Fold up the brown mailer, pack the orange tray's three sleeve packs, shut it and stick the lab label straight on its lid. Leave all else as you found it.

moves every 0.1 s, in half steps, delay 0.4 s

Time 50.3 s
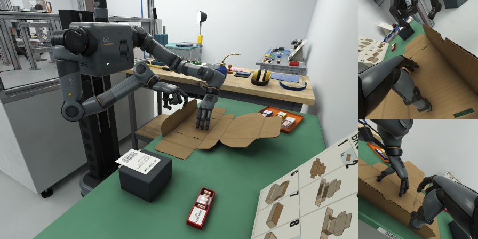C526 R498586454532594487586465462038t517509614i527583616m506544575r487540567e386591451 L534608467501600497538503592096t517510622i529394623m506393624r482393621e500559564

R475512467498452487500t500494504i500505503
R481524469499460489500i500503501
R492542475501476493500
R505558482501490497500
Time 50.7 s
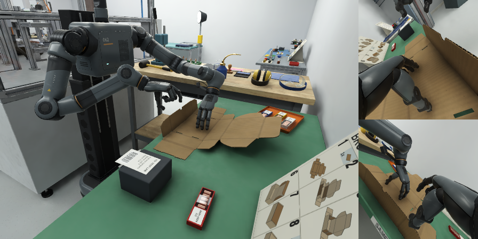C526 R492581448544590500590456497046t517505621i528589623m506544575r487540567e370584437 L534608467501600497538503592096t517511622i529394623m506393625r482393621e500559564

R515572486t500499500
R525574483503498501500
R542558477503492501500
R556532473500484500500
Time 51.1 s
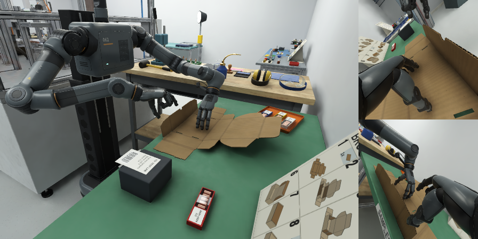C526 R488587443549586510584450519052t517500623i528593625m506544575r487540567e357568424 L534608467501600497538503592096t517511622i529394623m506393625r482393621e500559564

R558514481500478500500
R553504490499474503500e583408427
R547496497499472503500e577422447 Lm500502501
R544488508498470501500e567464477
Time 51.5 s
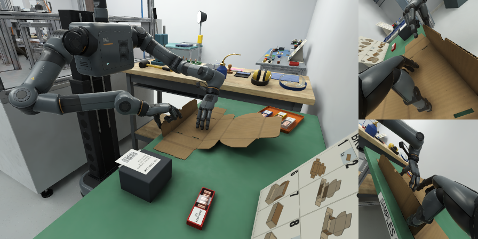C526 R495600440549586514583450523053t517499623i528593625m506544575r487540567e362568421 L534608467501600497538503592096t517510622i529394623m506393625r482393621e500559564

R538482528500464500500t499502500
R532482543500456500500i499496498
R522492545500452500500i500494495
R511508546501456502500i499492492
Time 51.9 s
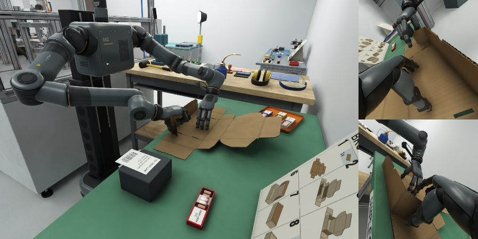C526 R505600439544587522577450540054t517498623i528593625m506544575r487540567e379552407 L534608467501600497538503592096t517511622i529394623m506393625r482393621e500559564

R504518545501464502500i500494493
R498524543501474502500t501501500i500494491
R491522536501480502500i499491492
R486518527500482500500t501507501i500498501
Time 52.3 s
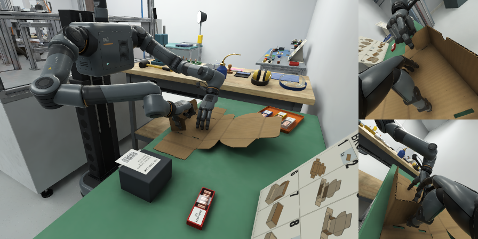C526 R510598449536586536560450562051t516498623i527587621m506544575r487540567e392556409 L534608467501600497538503592096t517511622i529394623m506393624r482393621e500559564

R485512520500486500500t501513499i500497500m500500498r500500498
R488508517501490502500t501513498i500497499m500500497r500500497
R493504512t501510498i500495497m500500497
Rt501507499m500500497r500500498
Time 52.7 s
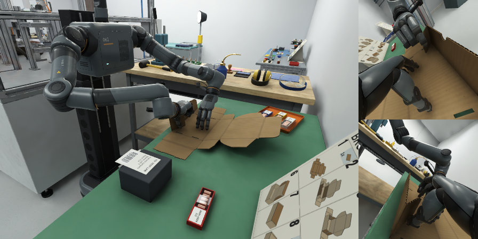C526 R508601458527587542547450573044t516500623i527577610m506544575r487540567e399560413 L534608467501600497538503592096t517511622i529394623m506393624r482393621e500559564

R513502485500506500500t501507496i500494496e500492496
R526500465500514500500t501508492i500494496r500501498
R527484449501522502500t501507492i500494497m500500499 Lt501497501
R518462440501528502500t501504494i500496499m500500499
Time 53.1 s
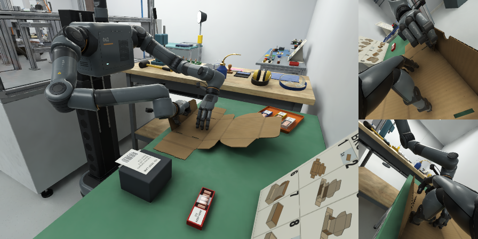C526 R505602462525587544542450576030t517513621i526573611m506544572r487540564e400561414 L534608467501600497538503592096t517511622i529394623m506393624r482393621e500559564

R504434438500532500500t500503495i500496499m500500499
R496420440502532499500t500501496i500501501m500500497r500500497
R510444442500522500500t499495496i501510503m500500505r500499505e478460477 Lm500501502
R532476438499514503500t499497498i500507503
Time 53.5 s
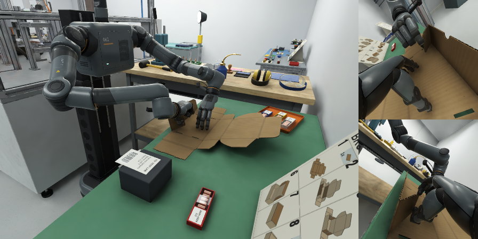C526 R509599454529587540552450570017t518522614i526567607m506544570r487541562e399559412 L534608467501600497538503592096t517511622i529394623m506393624r482393621e500559564

R549492427498510505500t499493499i501509501 Lt500497500
R556494418495510504500t500498499i500502500m500500502
R557502415495512504500t500493502i501507502 Lm500501501
R553514417497512504500t500497501i500502500
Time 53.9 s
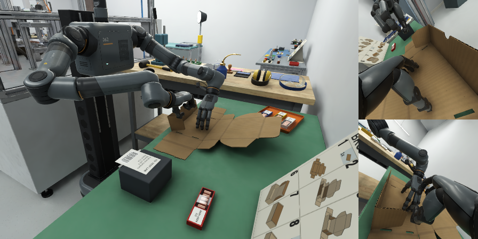C526 R511586441537587533564451558020t518521608i526571609m506544571r487540563e391550406 L534608467501600497538503592096t517511622i529394623m506393625r482393621e500559564

R551526422497512504500t500493506i501507506
R549538426495510504500t500494506i500506506e560494518
R540546441497508504500i500505506e554496521
R530548457496506502500e546502522
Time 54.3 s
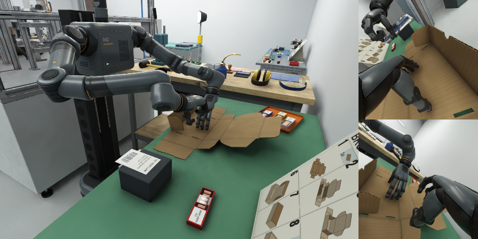C526 R522585423536589528571454554029t517515609i527577610m506544575r487540567e401549407 L534608467501600497538503592096t517510621i529394623m506392625r482393621e500559564

R516534474498504501500
R506514490
hold
hold
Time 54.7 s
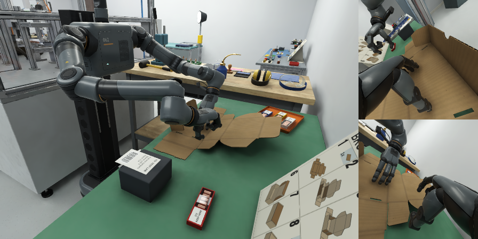C526 R530593410535590525575457550039t517509615i527584617m506544575r487540567e414548412 L534608467501600497538503592096t517510621i529394623m506392624r482393621e500559564

Lm500502501
hold
R504506498
hold
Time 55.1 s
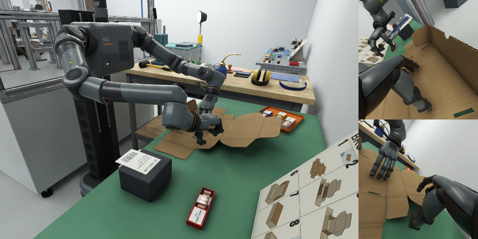C526 R531595408536590524576457549039t517509615i527584617m506544575r487540567e417549414 L534608467501600497539503592096t517510621i529394623m506392624r482393621e500559564

hold
R503504496 Lm500503502
hold
hold
hold
hold
hold
hold
Lm500503502
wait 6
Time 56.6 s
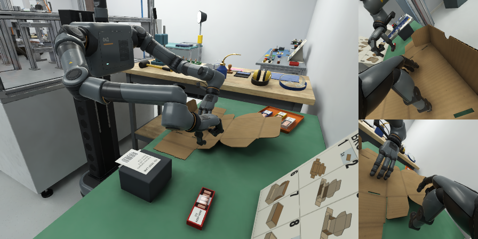C526 R531596408536590523576457549039t517509615i527584617m506544575r487540567e417549414 L534608467501600497539503592096t517510621i529394623m506393624r482393621e500559564

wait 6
Lm500504502
R505514497 Lt501498501
R513542494
R521562492500502500500
R521552497 Lm500503502
R518530505
R517516516 Lm500502502
R518502523
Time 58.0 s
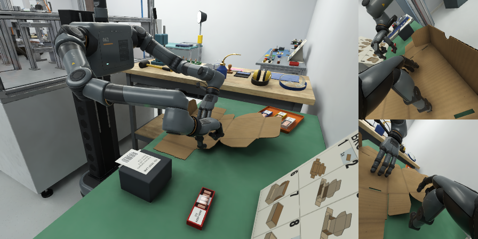C526 R532601407536590524576457549039t517509615i527584617m506544575r487540567e420550416 L534608467501600496539503592096t517511621i529394623m506394625r482393621e500559564

R510488520 Lt500497500m500502501
R502474519498500501500 Lt500497501
R498464523497500504500e469488473 Lt500497500
R500458531497500508500t500501500
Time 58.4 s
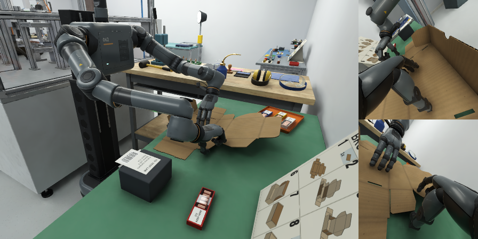C526 R536607410536590523576457549039t517508615i527584617m506544575r487540567e426551420 L534608467501600496539503592096t518511622i529394623m506394625r482393621e500559564

R507462541496498511500t501506500i500495500m500500499r500500499 Lm500501502
R514474547494498512500t501513499i499488498m500500497r500500497
R519486549494500510500t502521496i499480495 Lt500497501
R524496550494500510500t502519496i499483495m500500497r500500497 Lm500502501
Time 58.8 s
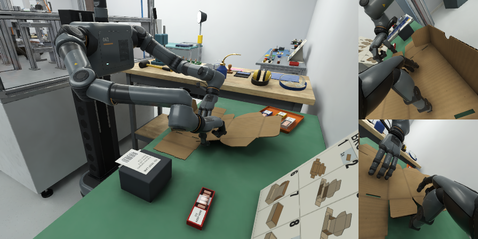C526 R536600415534592521577460549039t517508615i527584617m506544575r487540567e421550417 L534608467501600497539503592096t517511621i529394623m506394624r482393621e500559564

R530508552494500512500t501518495i499486495m500500497r500500497
R532518549494500512500t501511497
R533530542494500510500t500500498i500502499m500499500r500500501
R534536533494500510500t499487498i501513499m500500504r500500504
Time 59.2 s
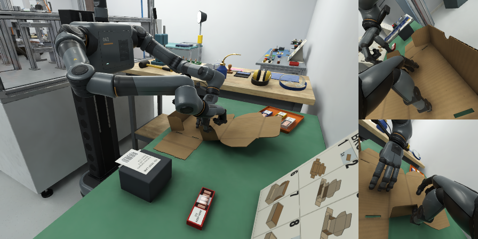C526 R538594426527595517579468552017t518523613i526568614m506544572r487540564e421546414 L534608467501600497539503592096t517511621i529394623m506393625r482393621e500559564

R531536523t499482498i502517499m500500505r500500505
R525534515t499485498
R520532506t499489499
R512522501t499493499
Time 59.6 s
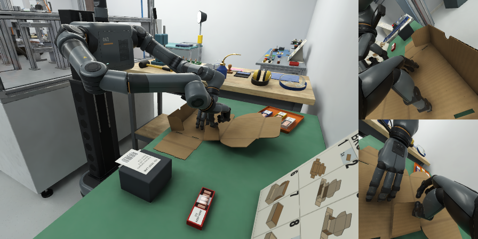C526 R544598436519597512582477553003t518533610i525561610m506543570r487540562e429545419 L534608467501600497538503592096t517511622i529394623m506393624r482393621e500559564

R496492495e490492483
R480464485t500495499i500502499
R468450471504500494500
R460448459506500490500t500495501i500503502
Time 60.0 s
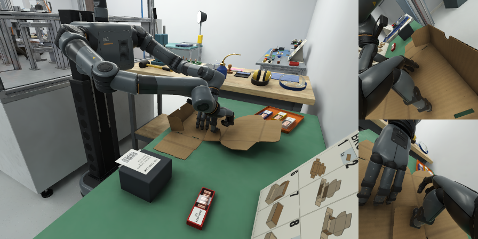C526 R549604439517598512582479554028t517515608i527576609m506544575r487540567e436546426 L534608467501600497538503592096t517511622i529394623m506393624r482393621e500559564

R461454450507500492500t500499502
R460464453507504492500t500501502i500502503
R445480464505512493500
R423490475504522494500t500500503i500502503e393486449 L498522501m500501502
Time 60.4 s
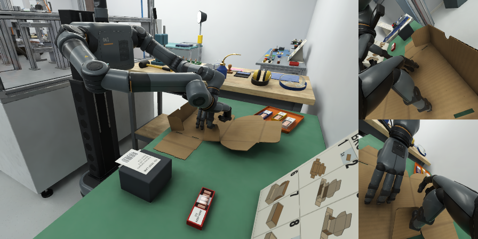C526 R543596435521597513581476553033t517512609i527578609m506544575r487540567e430544420 L534608467501600497538502592096t517510622i529394623m506393624r482393621e500559564

R403490478504532494500e372474451 L498500501
R388490479504536494500t500498503i500502503e359480466 L498476501
R381488484505536493500 L500454500t500502500m500502501
R378486486505536493500t500498502i500502502 L500446500t500503500m500500499
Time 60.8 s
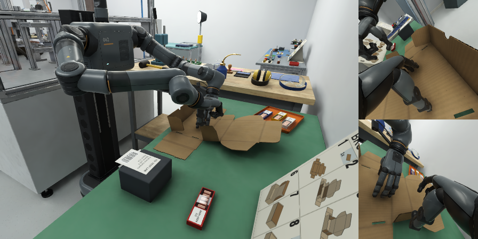C526 R532588427528595514583469546034t517511611i527580612m506544575r487540567e414543410 L534608467501600497539502592096t517510622i529394623m506393624r482393621e500559564

R381492484503538492500e365502519 L498468501t500504500
R390502484503536492500e374502530
R406510485504530494500e397516539 Lt500501500m500499499
R431512487503524496500e423522537
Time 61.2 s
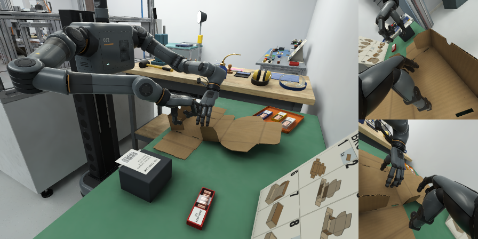C526 R507585421536593507591463521038t517509614i527583616m506544575r487540567e384539402 L534601467500600499539500592096t517510622i529394623m506394626r482393621e501557565

R463510489501514497500
L500500500
hold
hold
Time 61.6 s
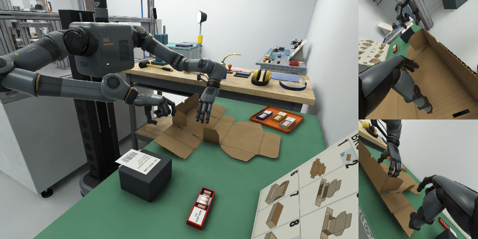C526 R485585418542591499591458497039t516508615i527584617m506544575r487540567e356541408 L534599467500600500539500592096t517513622i529394623m506393625r482393621e502556565

hold
hold
R498498501
R496496502
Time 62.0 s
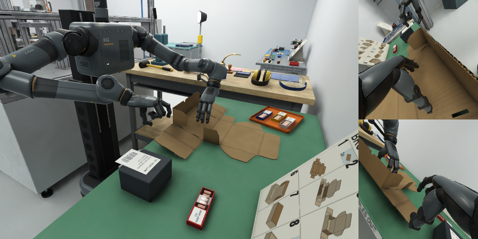C526 R482586417543590498590457494039t516508615i527584617m506544575r487540567e351543411 L534599467500600500539500592096t517513622i529394623m506393624r482393621e502556565

hold
hold
hold
Re495510504
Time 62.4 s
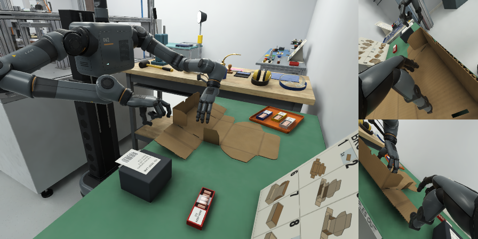C526 R482585417543590497590457493039t516508615i527584617m506544575r487540567e351543411 L534598467500600500539500592096t517513622i529394623m506393624r482393621e502556565

Re495530513
R500498500e495548522
Re498558528
Re500560531
Re502564537
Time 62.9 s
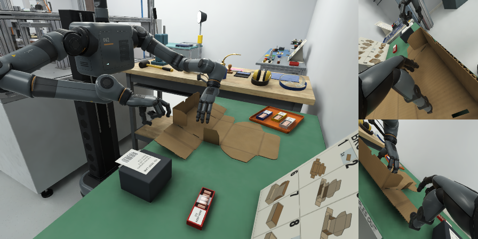C526 R481585417543590497590457494039t516508615i527584617m506544575r487540567e351543412 L534599467500600500539500592096t517513622i529394623m506393624r482393621e502556565

R499498498498502501500e506558535
R499500498e504534522
hold
hold
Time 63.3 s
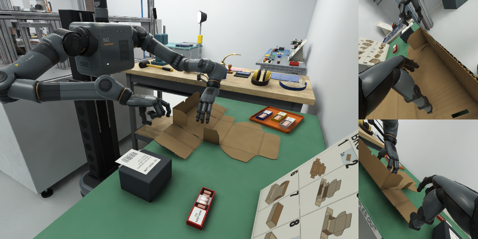C526 R481585417542591498590458494039t516508615i527584617m506544575r487540567e350555417 L533599467500600500539500592096t517513622i529394623m506393624r482393621e502556565

hold
hold
R505542496
R507580492 L507500505500498500500t500498501i499507501m500503500r500503500
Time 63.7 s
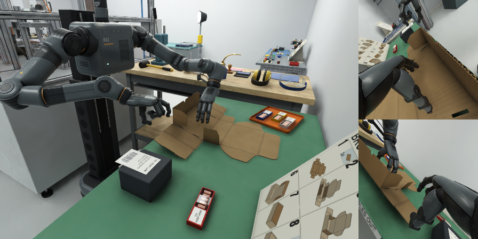C526 R481585417542591497591458493039t516508615i527584617m506544575r487540567e351563422 L534598467500600500539500592096t517513622i529394623m506393624r482393621e502555565

R510580493 L540502527500486500500t500492501i499513501m500509500r501508500
R513558494 L568506549500474500500t500489501i499514501m500513500r501512500
R522530490499500498500 L553518541500480500500i499506500m500512500r501512500
R531508485 L517530516t499493500i500504500m500505500r500505500
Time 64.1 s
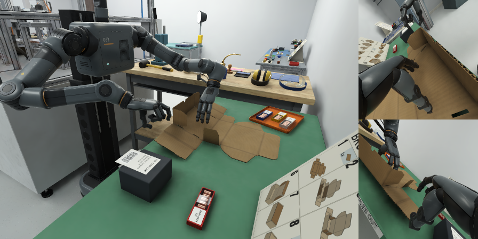C526 R482591417541591497591458493039t516508615i527584617m506544575r487540567e351564423 L534598467500600500539500592096t517513622i529394623m506393624r482393621e502556565

R527500483 L500538500500498500500t499497500i500501500r500505500
R520496486500498500500 L498544496t500489501i500506500m500502500
R508492498500488500500 L497538499t501481500i499510500m500506500
R501484511500476500500t501501500 L499526503t501480500i499511500m500506500
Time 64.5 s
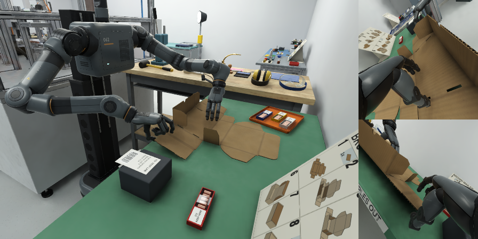C526 R486602415542591497590458494039t516508615i527584617m506544575r487540567e354569426 L544601475500600500526500596078t517502623i528408625m506407624r483407621e502556569

R507462523501464502500 L500524504t500488500i500503500
R518442533500456504500 Lt501494500i500499500m500502500
R525438533499456507500 Lt501498500i500497500
R529440537497458508500e553430463 Lt501497500i500502500m500502500r501510500
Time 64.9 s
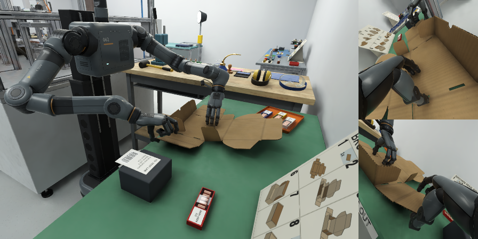C526 R489601413543590500590457500040t516508615i527584617m506544575r487540567e359566422 L544607475500600499526500597067t517495624i527415625m506409624r484410621e500558568

R532440549496456511500e556498487 Lt500498500i500501500
R547442571494442512500e592528493
R563444585493428512500e634528498 Lt500498500
R572458599491430513500 Lt500498500m500501501
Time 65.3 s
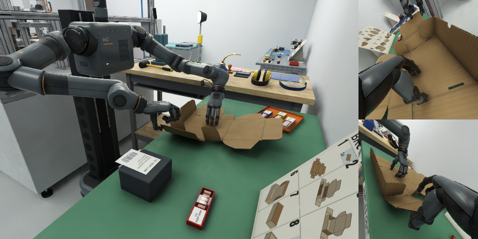C526 R492589420538592511587460528039t518508616i527584617m506544575r487540567e365539405 L544607475500600499526501597062t517492624i527416624m506411624r484410621e500558568

R571478601490440511500 Li500499501m500500501
R561500586487458511500t499501500
R552520566485474510500 Lt500499500
R542542551481488511500
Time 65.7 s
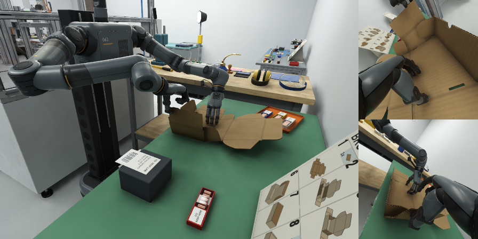C526 R502576437523595522568468566039t518509616i527584617m506544575r487540567e385542403 L544607474500600499526501597062t516494623i527418624m506413624r484420621e500558568

R534560543479498512500
R525572533477502513500
R516574519477502511500
R506572504478500510500e525500515
